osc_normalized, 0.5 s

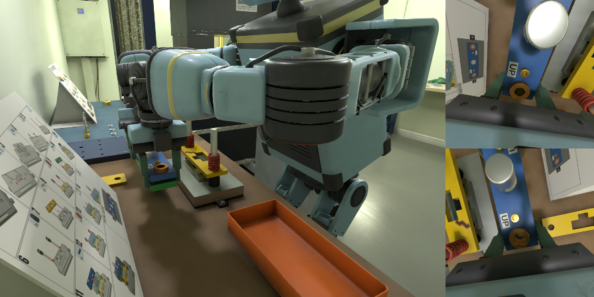R 473 -79 958, 0 34 -94, 100 -1 0, 56. L 474 84 958, 0 1 -100, -100 1 0, 56. Base. Camera 598 614 1226, -43 -83 -35, -89 45 1

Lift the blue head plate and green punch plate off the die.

[-0.014, -0.009, -0.134, 0.011, 0.006, -0.011, 0.17, -0.005, -0.006, -0.126, 0.005, 0.006, -0.001, 0.17, 0.000, 0.000, 0.000]
